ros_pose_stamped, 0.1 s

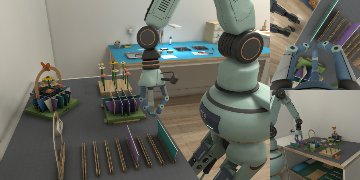R 332 71 104, -2 25 -97, 100 9 0, 17, tips 0 -17 146, 14 9 146, -14 8 146. Base. Camera 558 696 486, -22 -88 -41, -97 24 0
pose: {position: {x: 0.3317, y: 0.0707, z: 0.1041}, orientation: {x: -0.669, y: -0.732, z: -0.087, w: 0.095}}
gripper: {position: 0.0174}
thumb: {thumb_x: 0.0000, thumb_y: -0.0171, thumb_z: 0.1463}
index: {index_x: 0.0143, index_y: 0.0086, index_z: 0.1464}
middle: {middle_x: -0.0141, middle_y: 0.0084, middle_z: 0.1465}
base: {forward: 0.0000, left: 0.0000, turn_left: 0.000}

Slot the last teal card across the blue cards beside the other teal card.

pose: {position: {x: 0.3202, y: 0.0823, z: 0.0935}, orientation: {x: -0.698, y: -0.704, z: -0.091, w: 0.091}}
gripper: {position: 0.0181}
thumb: {thumb_x: 0.0000, thumb_y: -0.0173, thumb_z: 0.1461}
index: {index_x: 0.0146, index_y: 0.0087, index_z: 0.1466}
base: {forward: -0.0002, left: -0.0002, turn_left: 0.000}
